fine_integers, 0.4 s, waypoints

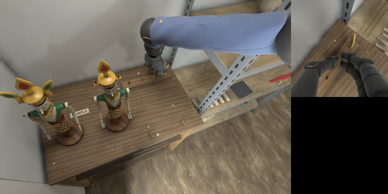R 1008 -366 57, 15 -27 -95, -86 -50 0, 1, tips 0 -13 176, 15 12 178, -15 10 178. Base. Camera 531 5 801, 41 -29 -87, -44 -89 9
100766,-36625,5716,25658,-14705,3966,107,0,-1255,17648,1517,1182,17816,-1517,1021,17819,0,0,0

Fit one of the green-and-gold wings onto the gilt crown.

96521,-29519,19128,24225,-16299,3757,0,0,-573,17386,1517,629,17561,-1517,411,17612,1,10,0
